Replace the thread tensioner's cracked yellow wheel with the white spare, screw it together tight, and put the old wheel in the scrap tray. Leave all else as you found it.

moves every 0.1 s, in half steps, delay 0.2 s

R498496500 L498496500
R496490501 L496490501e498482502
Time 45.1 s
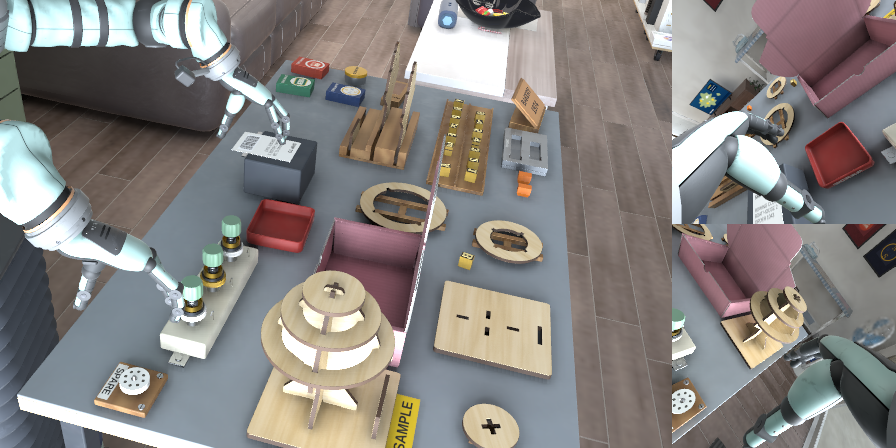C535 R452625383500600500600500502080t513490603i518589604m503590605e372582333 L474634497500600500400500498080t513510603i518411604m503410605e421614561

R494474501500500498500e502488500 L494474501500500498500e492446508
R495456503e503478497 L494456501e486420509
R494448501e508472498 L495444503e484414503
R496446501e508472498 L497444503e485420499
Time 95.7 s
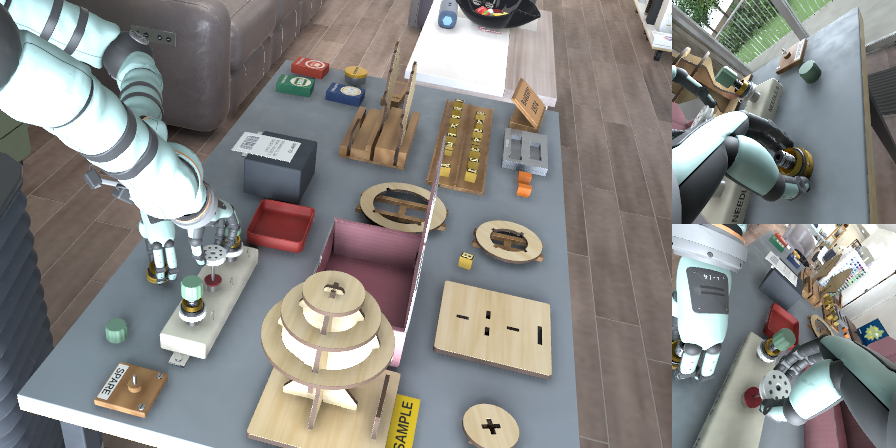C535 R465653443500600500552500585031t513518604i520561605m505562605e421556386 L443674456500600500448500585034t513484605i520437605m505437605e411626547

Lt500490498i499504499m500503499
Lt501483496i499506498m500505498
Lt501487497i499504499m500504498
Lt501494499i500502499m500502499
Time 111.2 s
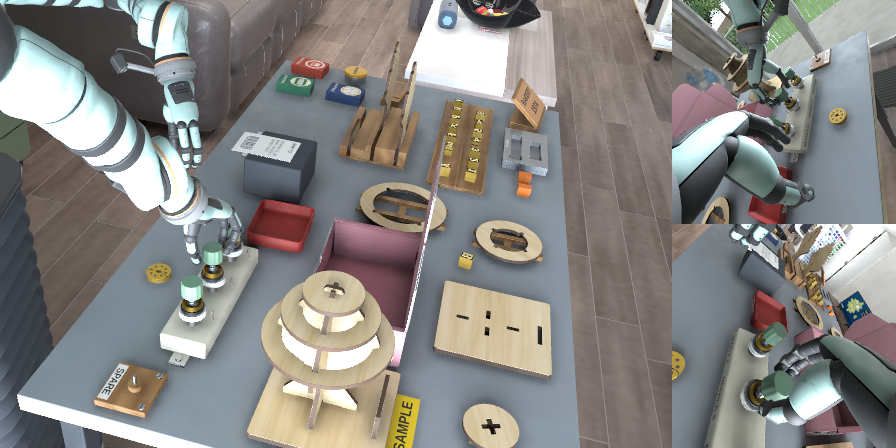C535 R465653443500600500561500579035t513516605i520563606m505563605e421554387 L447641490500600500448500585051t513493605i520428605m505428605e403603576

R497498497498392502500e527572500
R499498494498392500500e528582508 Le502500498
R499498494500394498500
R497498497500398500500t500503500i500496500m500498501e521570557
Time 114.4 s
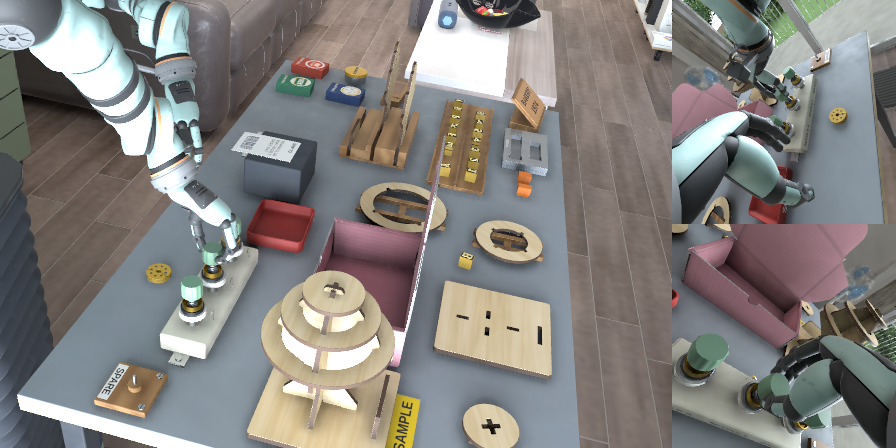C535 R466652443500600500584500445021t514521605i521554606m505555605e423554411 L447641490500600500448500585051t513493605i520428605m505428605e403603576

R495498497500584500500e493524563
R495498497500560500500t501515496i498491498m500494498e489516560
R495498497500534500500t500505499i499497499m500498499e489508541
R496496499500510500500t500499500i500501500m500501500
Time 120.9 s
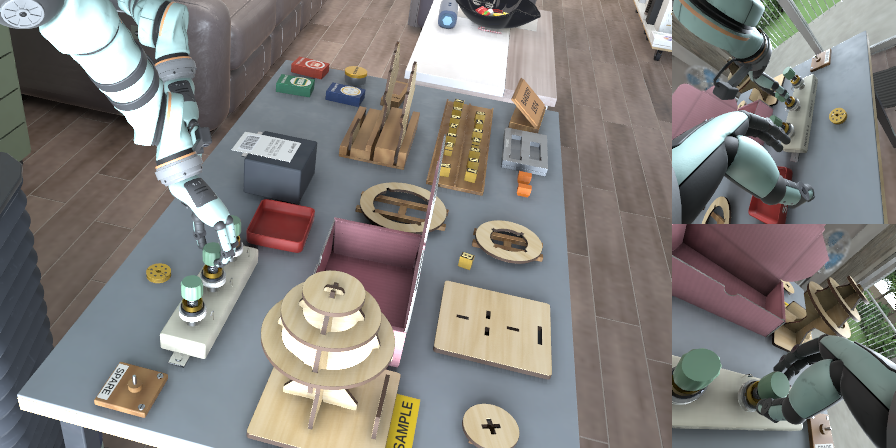C535 R465653443500600499580500440034t515515605i520563605m506562605e422553415 L447641490500600500448501585051t513493605i520428605m505428605e403604576

R497496497502390500500i500499500
R497496497502392500500e487512421
R498498498502392500500
R500498498502392500500
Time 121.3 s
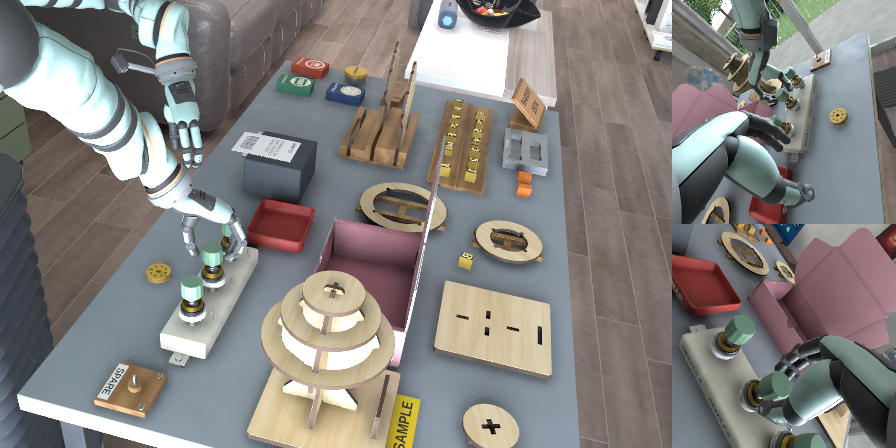C535 R465653443500600499598500519034t513516605i520563605m506562605e422557389 L447641490500600500448500585051t513493605i520428605m505428605e403604576

R502496500502392500500e503476553
R502494502502392500500
R498494500500392500500e519528529
R498496498500392500500e525560503
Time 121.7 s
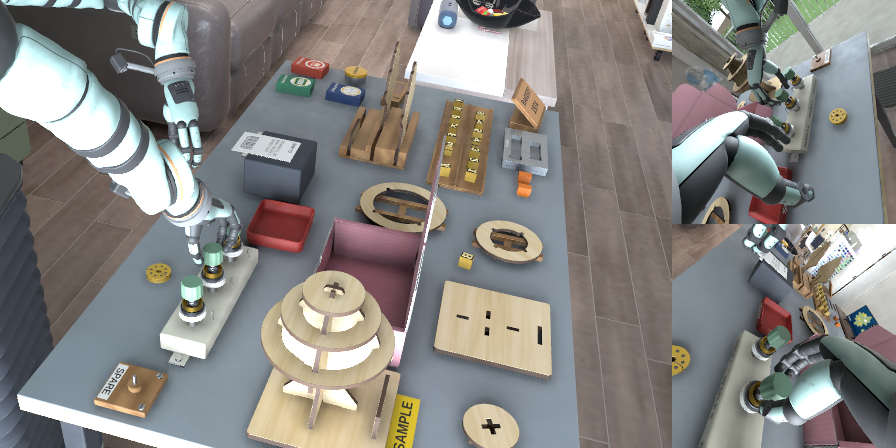C535 R465653443501600500553499585034t513516605i520562605m506562605e421554388 L447641490500600500448500585051t513493605i520428605m505428605e403604576

R499498494498392500500e529578504
R498500492498392500500e527584523
R499500496498392500500e523578548
R498496500498406500500t500505500i500495500m500495500
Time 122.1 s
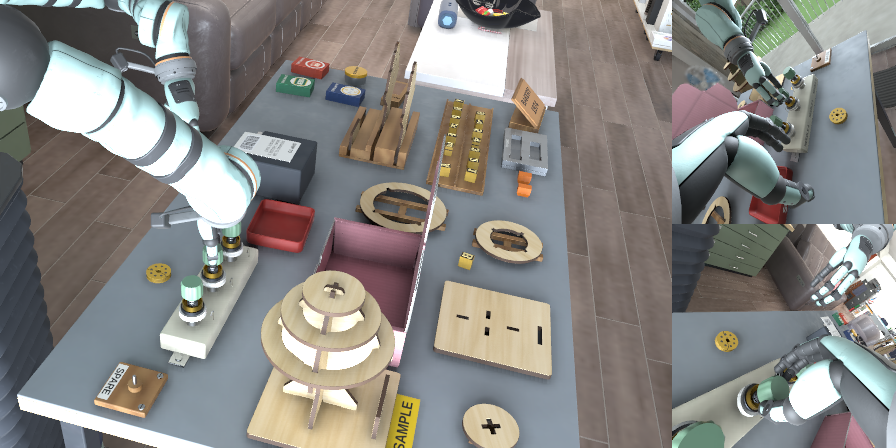C535 R465652444501600501473500596034t513516605i520562605m506562605e425563392 L447641490500600500448500585051t513493605i520428605m505428605e403604576

R495498503498428500500
R495496503500454500500t500505500i500495500
R496496499500480500500t500505500i500495500m500495500
Rt499500500i500495500m500495500
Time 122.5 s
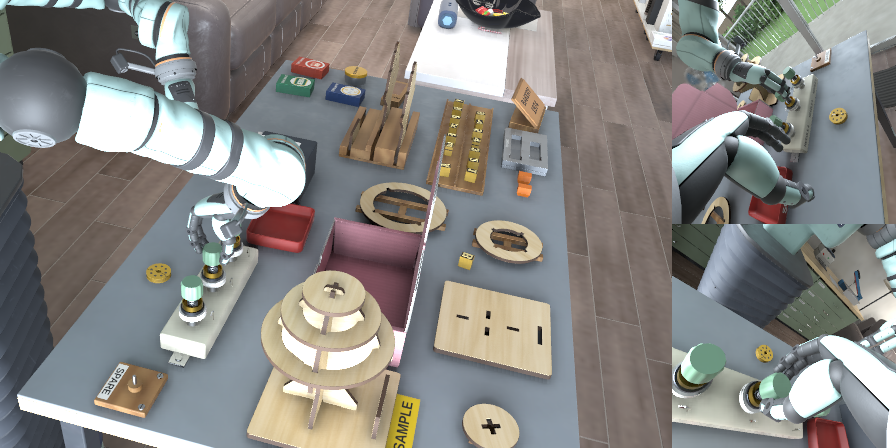C535 R466653443500600500417500556027t513519605i520559605m506559605e429576403 L447641490500600500448500585051t513493605i520428605m505428605e403604576

Rt499502500i499500500m499500500
R496498499500500500500t500509498i499497499m499497499
R498498498500512500500t501517495i499494498m499494497
R498498498500534500500t502521493i499491497m500491496
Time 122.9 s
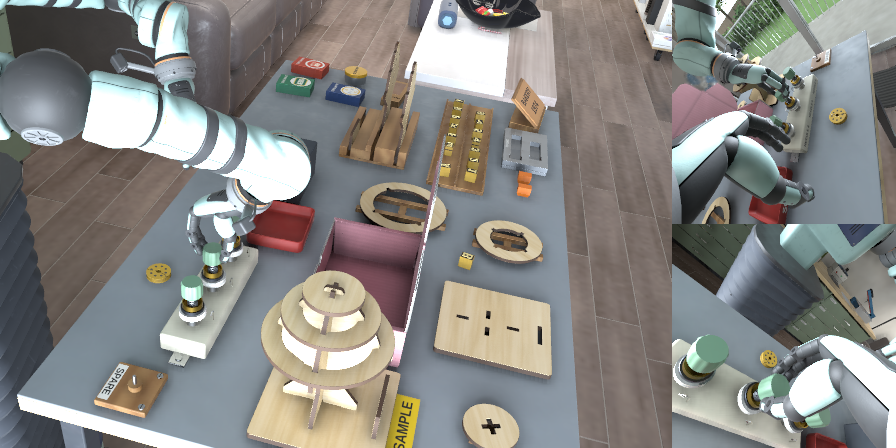C535 R465652443500600500412500548025t513519605i520556606m506556606e429577405 L447641490500600500448500585051t513493605i520428605m505428605e403604576

R495496497500560500500
R495496497500588500500i499490497
R495496497500604500500m500491497
R495496497502608500500i498491498
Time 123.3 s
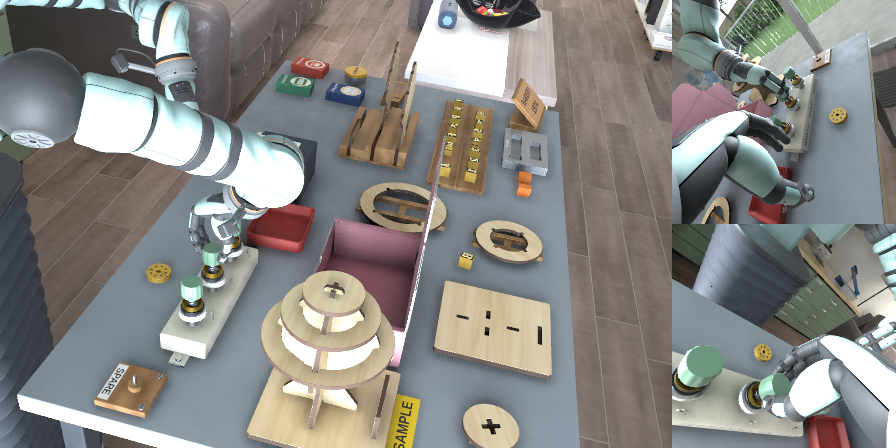C535 R466653443500600500427500569021t513522604i520555605m505556605e429574399 L447641490500600500448500585051t513493605i520428605m505428605e403604576

R496496499502608500500
R496496499500608500500
R496496499500608500500
R496496499500608500500
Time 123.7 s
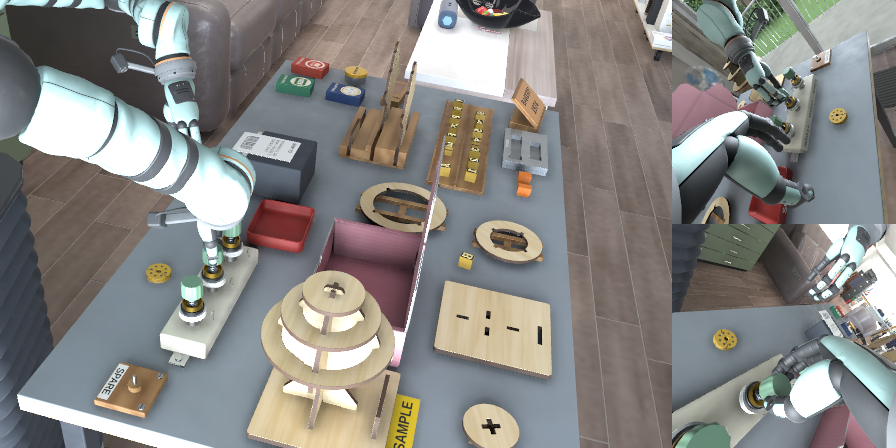C535 R465653443500600500499500600021t512522604i520555605m505557605e424564384 L447641490500600500448500585051t513493605i520428605m505428605e402604576

R496496499500610500500
R498496498500610500500e494456583
R498496498500608498500e498478576
R497496497498608498500t504518495i499490497m499490496e505500558
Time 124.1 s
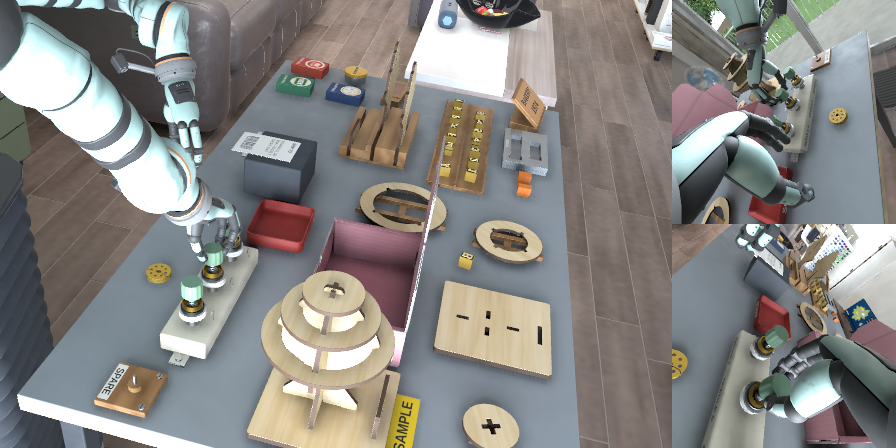C535 R465653443499600501573500569021t512522604i520556605m505557605e420551392 L447641490500600500448500585051t513493605i520428605m505428605e403604576

R497496497498608500500e513522540
R497498497498608500500e519536529
R497498497498608502500e517538541
R495498497498608502500
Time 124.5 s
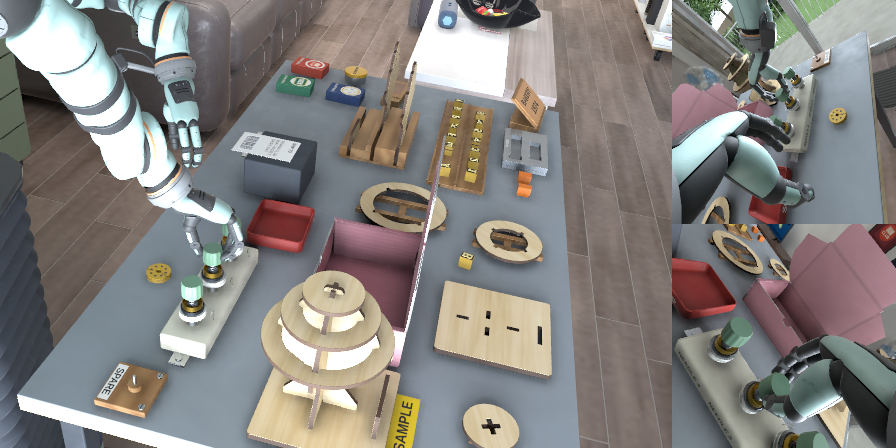C535 R466653443500600501600500493021t513522604i521556605m505556605e421550403 L447641490500600500448500585051t513493605i520428605m505428605e403604576

R495498497498608500500
R497496497500608500500
R497498497500594500500
R495498497500572500500e492522559
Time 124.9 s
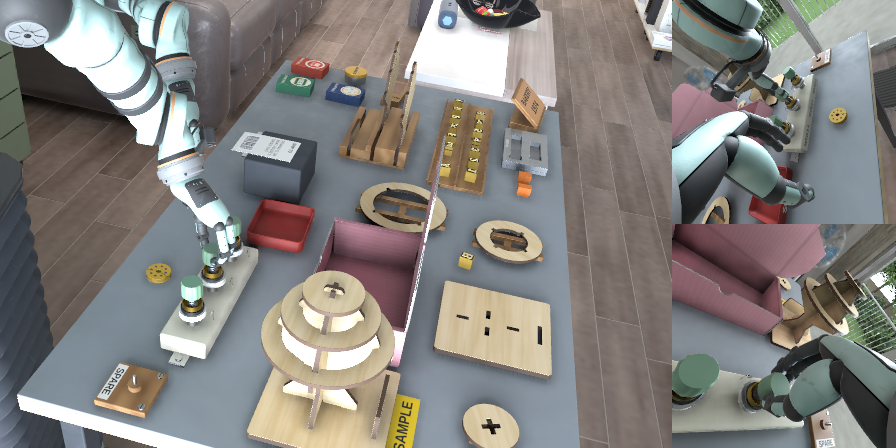C535 R466653443500600500562500422021t514521605i521555605m505555604e423556417 L447641490500600500448500585051t513493605i520428605m505428605e403604576

R497496497500548500500t501510498i499495499m500496499e488512556
R497496497500524500500t500501500i500501500m500501500
R497496497500494500500t500499500
R497498497500466500500t500499500i500502500m500502500e504492481
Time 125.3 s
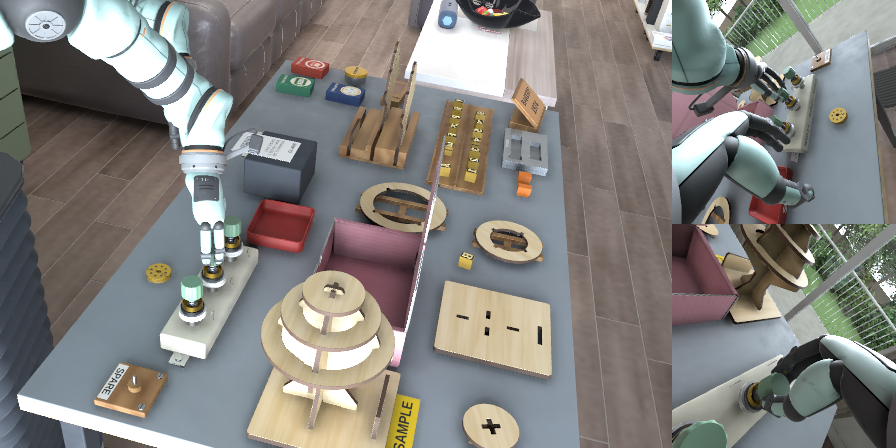C535 R466653443500600500510500401021t514521605i521555605m504555604e421560429 L447641490500600500448500585051t513493605i520428605m505428605e403604575

R497498497500438500500t500499500i500502500m500502500
R497498497500412500500t500498500i500503500m500503500
R496498499500398500500t499496499i500505500m500505500
R496498499502392502500m501504500e511486412
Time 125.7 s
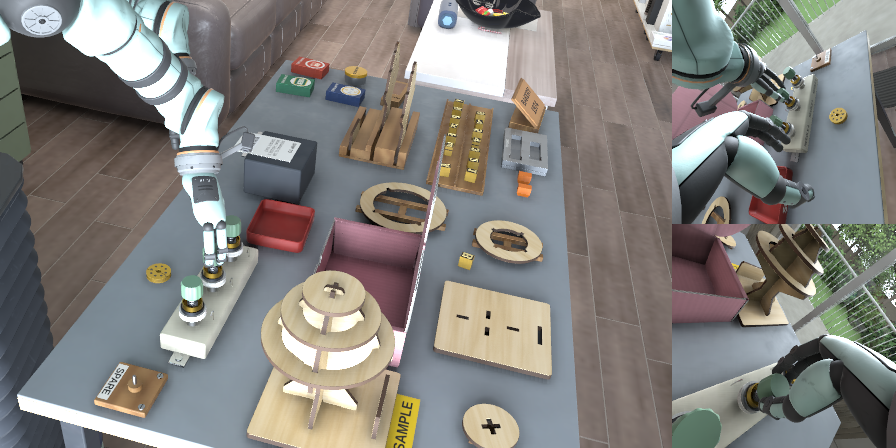C535 R466653443500600500533500405026t514518605i521557605m504557605e421557426 L447641490500600500448500585051t513493605i520428605m505428605e403604575

R496498499502390502500t499499500i499503500e522516366
R500496498502392500500m501502500
R501496496502392498500t499501500
R497498497502392500500
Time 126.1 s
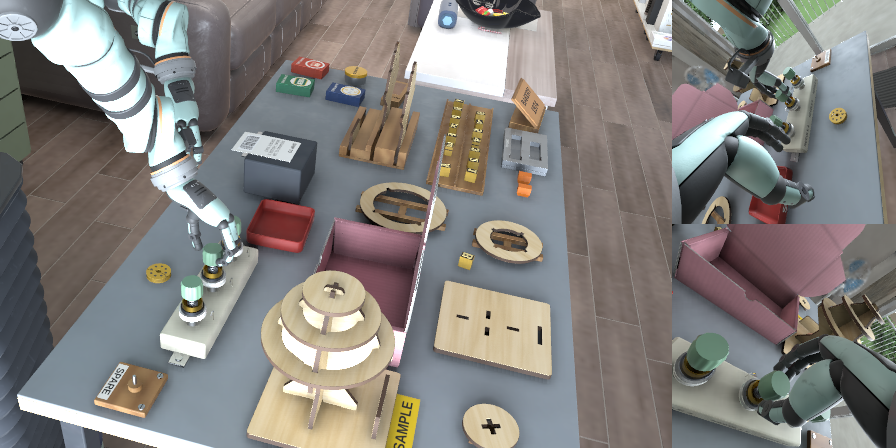C535 R465653443499600499591501458034t514515604i521562605m505561605e423554407 L447641490500600500448501585051t513493605i520428605m505428605e403604575

R497498497502392500500
R498498498502392500500e488494462
R500498498502392500500
R502496500502392500500
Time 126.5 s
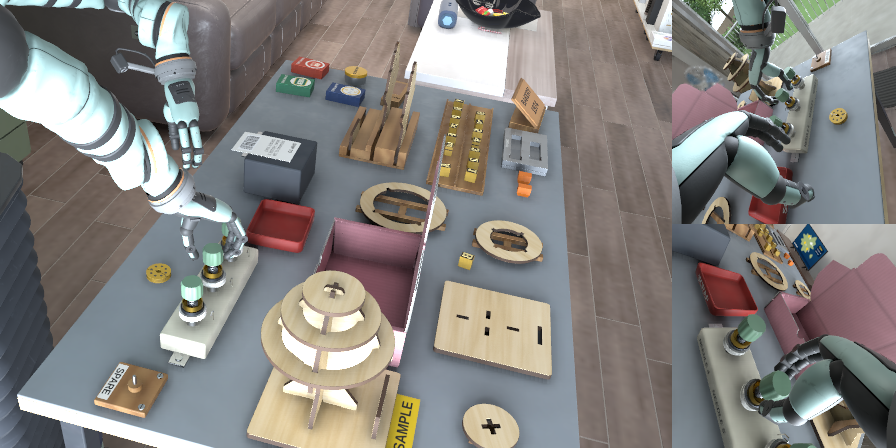C535 R465653443500600499592500539034t513516604i520562605m506563605e422557385 L447641490500600500448500585051t513493605i520428605m505428605e403604576

R502494502502392500500e512498553
R500494500500392500500e518530527
R497498497498392500500e525562503
R499498496498392500500e529578504
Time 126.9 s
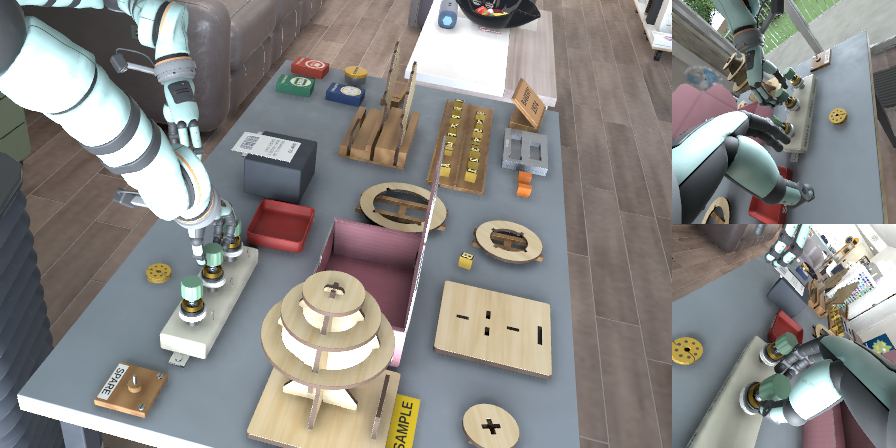C535 R465653444501600501534499594034t513516604i520563605m506563605e422554391 L447641490500600500448500585051t513493605i520428605m505428605e403604576

R501498494498392500500e527584523
R497500495498392500500
R496500499500406500500t500505500i500495500m500496500
R497496505500428502500
